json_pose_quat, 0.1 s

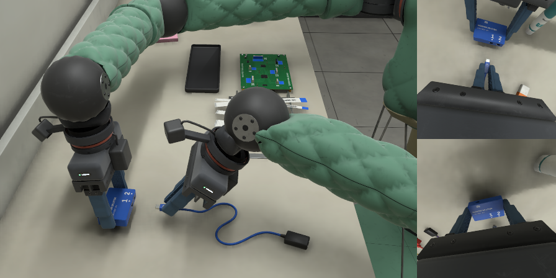R 917 -187 36, -8 10 -99, -75 -66 0, 69. L 851 -122 36, 40 -44 -80, -75 -66 0, 10. Camera 1176 315 560, -55 -59 -59, -73 68 0
{"right": {"position": [0.917, -0.187, 0.036], "rotation": [0.027, -0.910, 0.409, 0.057], "gripper": 0.069}, "left": {"position": [0.851, -0.122, 0.036], "rotation": [0.127, 0.866, -0.390, 0.286], "gripper": 0.010}}

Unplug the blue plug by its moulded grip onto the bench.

{"right": {"position": [0.917, -0.187, 0.021], "rotation": [0.027, -0.908, 0.413, 0.058], "gripper": 0.059}, "left": {"position": [0.851, -0.122, 0.021], "rotation": [0.128, 0.866, -0.392, 0.283], "gripper": 0.000}}
